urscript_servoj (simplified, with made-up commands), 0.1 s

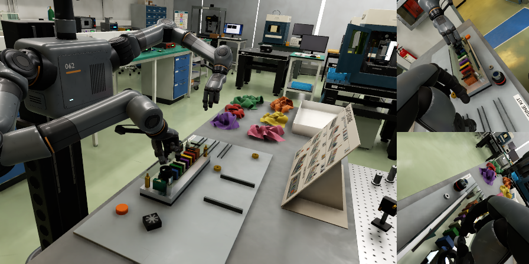R joints 41 51 -40 121 85 -69 -44, 489 -37 106, 21 8 -97, -23 97 3, 4, tips 17 31 107, 25 59 109, 6 44 68, -13 41 60. L joints 101 104 -117 100 -35 64 92, 467 319 188, 0 0 -100, -18 98 0, 14, tips 17 -25 124, 25 -67 124, 6 -44 75, -13 -40 66. Torso joints 655. Base. Camera 888 -691 545, -38 83 -40, 89 44 7
right: servoj([0.7074, 0.8983, -0.6952, 2.1151, 1.4889, -1.1960, -0.7757])
right: rq_move(244)
right: set_thumb([0.017, 0.031, 0.107])
right: set_index([0.025, 0.059, 0.109])
right: set_middle([0.006, 0.044, 0.068])
right: set_ring([-0.013, 0.041, 0.060])
left: servoj([1.7570, 1.8174, -2.0404, 1.7531, -0.6105, 1.1103, 1.6120])
left: rq_move(219)
left: set_thumb([0.017, -0.025, 0.124])
left: set_index([0.025, -0.067, 0.124])
left: set_middle([0.006, -0.044, 0.075])
left: set_ring([-0.013, -0.040, 0.066])
set_torso([0.655])
set_base([0.000, 0.000, 0.0000])

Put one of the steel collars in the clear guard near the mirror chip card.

right: servoj([0.6834, 0.9488, -0.6425, 2.0600, 1.4943, -1.1734, -0.7887])
right: rq_move(253)
right: set_thumb([0.018, 0.034, 0.106])
right: set_index([0.025, 0.056, 0.108])
left: servoj([1.7573, 1.8171, -2.0403, 1.7531, -0.6114, 1.1103, 1.6128])
set_base([0.000, 0.000, -0.0002])
